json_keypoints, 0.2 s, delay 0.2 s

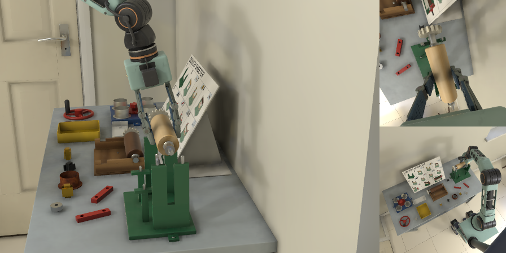R 613 -183 215, 21 0 -98, 98 0 21, 48. Base. Camera 477 -1395 658, 15 93 -33, 99 -16 -1
{"arm": {"points": [587.5, -182.3, 332.7, 579.3, -182.6, 208.2, 646.1, -182.5, 222.6]}, "base": [0.0, 0.0, 0.000]}

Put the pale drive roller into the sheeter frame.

{"arm": {"points": [587.9, -181.8, 304.1, 584.5, -181.9, 180.6, 642.0, -181.8, 193.0]}, "base": [0.0, 0.1, 0.000]}
